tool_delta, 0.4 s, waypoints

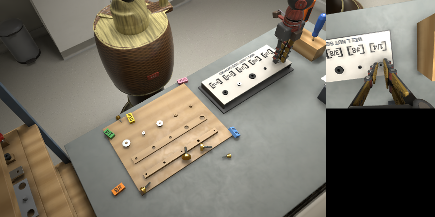R 413 825 817, 0 100 0, 89 0 46, 18. Base. Camera 891, -8 81 58, 100 9 0

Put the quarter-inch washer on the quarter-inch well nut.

R500500500500500500515 B500500500
